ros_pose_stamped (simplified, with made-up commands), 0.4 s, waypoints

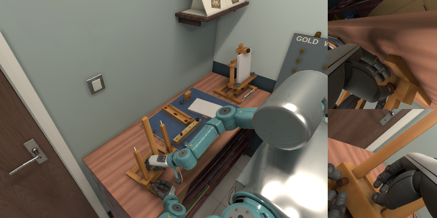R 520 140 870, 38 6 -92, 81 45 37, 7, tips 15 37 123, 24 58 125, 6 58 125. L 458 182 844, 98 9 -18, 1 87 49, 15, tips 15 -32 124, 24 -61 125, 7 -64 125. Base. Camera 71 460 1696, 56 -53 -64, -72 -69 -6
right_pose: {position: {x: 0.5202, y: 0.1403, z: 0.8700}, orientation: {x: 0.507, y: 0.839, z: 0.128, w: 0.152}}
right_gripper: {position: 0.0066}
right_thumb: {thumb_x: 0.0152, thumb_y: 0.0367, thumb_z: 0.1234}
right_index: {index_x: 0.0239, index_y: 0.0584, index_z: 0.1250}
right_middle: {middle_x: 0.0061, middle_y: 0.0584, middle_z: 0.1253}
left_pose: {position: {x: 0.4576, y: 0.1819, z: 0.8443}, orientation: {x: 0.164, y: 0.751, z: 0.190, w: 0.610}}
left_gripper: {position: 0.0149}
left_thumb: {thumb_x: 0.0146, thumb_y: -0.0325, thumb_z: 0.1241}
left_index: {index_x: 0.0239, index_y: -0.0610, index_z: 0.1251}
left_middle: {middle_x: 0.0068, middle_y: -0.0638, middle_z: 0.1252}
base: {forward: 0.0000, left: 0.0000, turn_left: 0.000}

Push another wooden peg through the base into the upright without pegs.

right_pose: {position: {x: 0.5174, y: 0.1379, z: 0.8541}, orientation: {x: 0.508, y: 0.840, z: 0.121, w: 0.147}}
right_gripper: {position: 0.0371}
right_thumb: {thumb_x: 0.0207, thumb_y: 0.0060, thumb_z: 0.1266}
right_index: {index_x: 0.0239, index_y: 0.0585, index_z: 0.1250}
right_middle: {middle_x: 0.0061, middle_y: 0.0585, middle_z: 0.1253}
left_pose: {position: {x: 0.4670, y: 0.1709, z: 0.8366}, orientation: {x: 0.151, y: 0.751, z: 0.205, w: 0.609}}
left_gripper: {position: 0.0195}
left_thumb: {thumb_x: 0.0147, thumb_y: -0.0295, thumb_z: 0.1241}
left_index: {index_x: 0.0240, index_y: -0.0646, index_z: 0.1252}
left_middle: {middle_x: 0.0067, middle_y: -0.0641, middle_z: 0.1253}
base: {forward: -0.0001, left: 0.0001, turn_left: 0.000}
